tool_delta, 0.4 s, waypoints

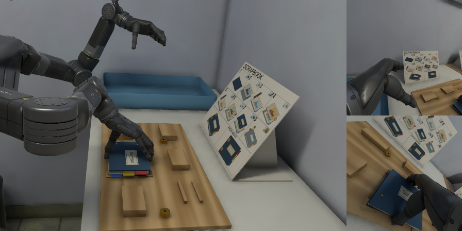R -87 492 921, 3 100 -5, 99 -3 16, 96, tips 15 -16 121, 21 111 121, 4 108 125, -12 109 120, -28 102 104. L -73 229 1351, 33 66 -68, -94 28 -18, 96, tips 15 12 123, 21 -106 124, 4 -106 125, -13 -107 122, -28 -104 102. Base. Camera 521, 3 36 93, 100 -10 0

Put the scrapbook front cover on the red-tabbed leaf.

R500500496500495501499t499505501i500497501m501494501r500496501l500501499 L500500500500500500500 B500500500
